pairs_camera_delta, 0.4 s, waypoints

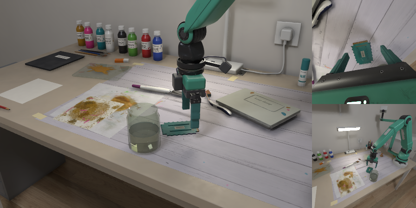R 91 26 826, 3 89 45, 13 44 -89, 94. Camera 448, -3 -89 -45

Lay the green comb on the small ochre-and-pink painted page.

position x=-26 y=+25 z=+21 rotation rx=+0.1 ry=+1.2 rz=+0.6
